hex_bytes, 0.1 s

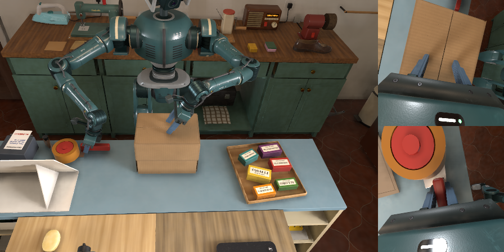R -411 1031 894, -38 93 0, -2 -1 100, 22. L -32 847 875, -50 86 -5, -8 1 100, 58. Base. Camera 1056, 4 69 72, 100 -6 0

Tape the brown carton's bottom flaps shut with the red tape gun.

8277FE76480E7E1828FE58008008008008008007A5800800800
